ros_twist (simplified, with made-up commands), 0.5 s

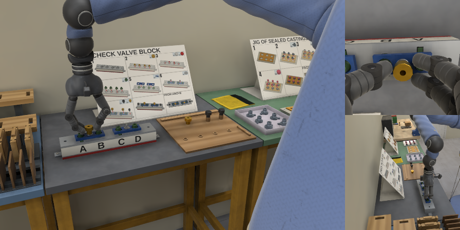R 784 119 90, 1 0 -100, 48 88 0, 26, tips 0 -26 177, 15 23 177, -15 24 178. Camera -52 579 520, 65 -65 -39, -71 -70 0

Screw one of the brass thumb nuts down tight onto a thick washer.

twist: {linear: {x: 0.004, y: 0.000, z: 0.001}, angular: {x: -0.01, y: 0.00, z: 1.89}}
gripper: {position: 0.028}
thumb: {thumb_x: 0.000, thumb_y: 0.000, thumb_z: 0.000}
index: {index_x: 0.000, index_y: 0.003, index_z: 0.002}
middle: {middle_x: 0.000, middle_y: 0.002, middle_z: 0.002}
